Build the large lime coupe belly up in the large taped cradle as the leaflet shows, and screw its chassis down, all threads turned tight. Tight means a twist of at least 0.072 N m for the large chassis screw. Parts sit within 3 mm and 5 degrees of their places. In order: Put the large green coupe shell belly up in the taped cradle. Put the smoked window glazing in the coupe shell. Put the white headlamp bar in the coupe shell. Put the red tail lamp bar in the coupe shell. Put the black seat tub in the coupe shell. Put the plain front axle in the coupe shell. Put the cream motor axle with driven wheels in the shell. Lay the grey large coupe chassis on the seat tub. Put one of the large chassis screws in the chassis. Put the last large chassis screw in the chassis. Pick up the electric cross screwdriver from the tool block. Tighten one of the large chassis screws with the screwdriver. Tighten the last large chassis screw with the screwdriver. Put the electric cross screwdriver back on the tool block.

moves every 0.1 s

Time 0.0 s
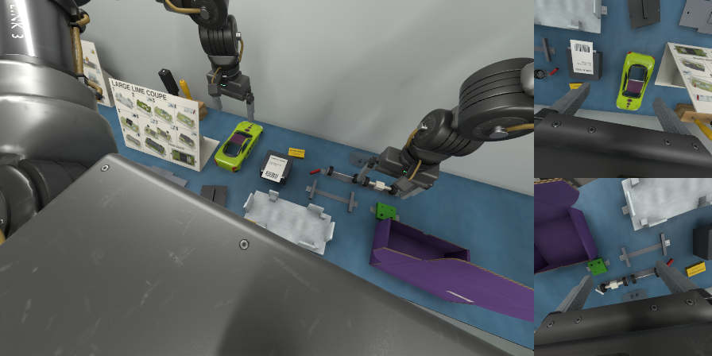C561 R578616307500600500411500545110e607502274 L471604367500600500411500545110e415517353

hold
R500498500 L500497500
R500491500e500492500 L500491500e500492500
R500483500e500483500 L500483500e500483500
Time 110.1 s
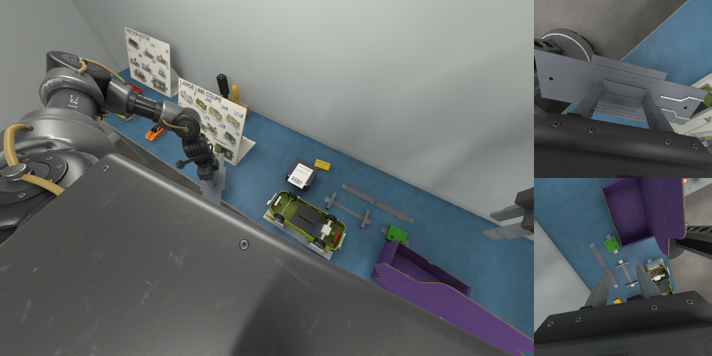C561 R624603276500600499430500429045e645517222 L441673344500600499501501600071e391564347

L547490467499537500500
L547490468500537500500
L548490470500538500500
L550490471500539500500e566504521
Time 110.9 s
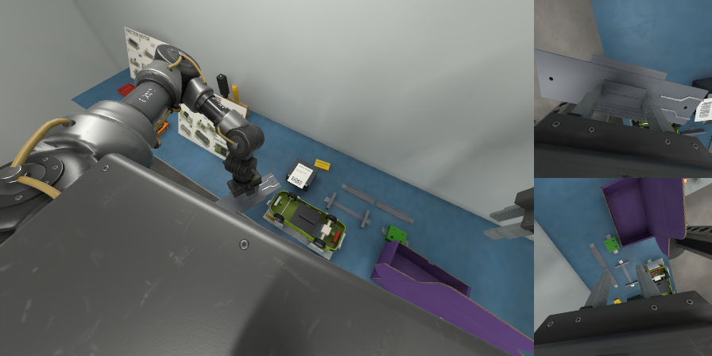C561 R624603276500600499430500429045e645517222 L480665321499600500588501547071e440568361

L551489475500536500500
L551489475500535500500e573489490
L552490475500534499500e569487486
L551490475500533499500
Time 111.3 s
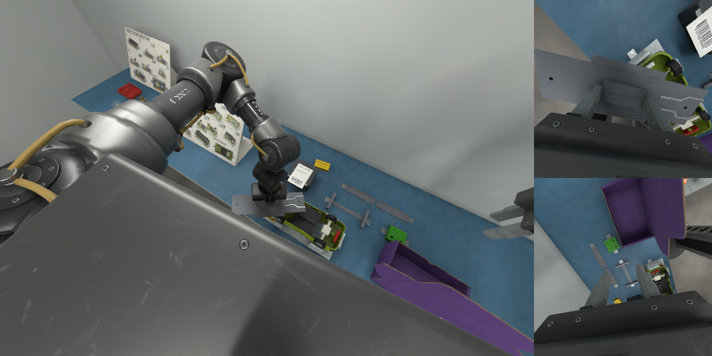C561 R624604276500600499430500429045e645517222 L501661311499600500600501500071e469565357

L551490475500531500500
L551491475500530500500
L550495476500527500500
L546502478500524499500
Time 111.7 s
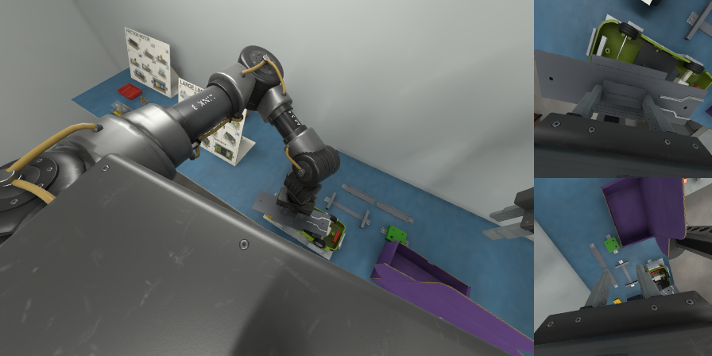C561 R624604276500600499430500429045e645517222 L521659301498600501592502460071e490563347

L540510481500520499500e534506475
L527517488500514499500e522509482
L514519494500508500500
L504514498
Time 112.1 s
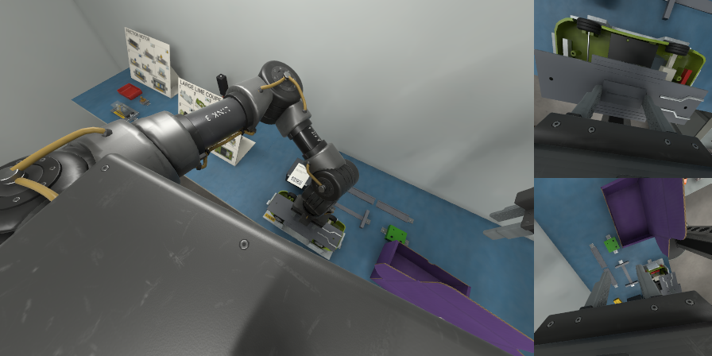C561 R624603276500600499430500429045e645517222 L531665297498600501583502444071e500566340

hold
hold
hold
hold
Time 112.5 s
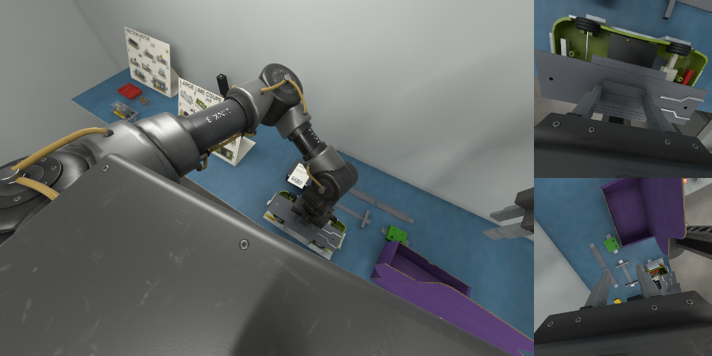C561 R624603276500600499430500429045e645517222 L531666296499600501583502445071e501567339

L505501507
L510504514499499499500
L513509519
L512513517
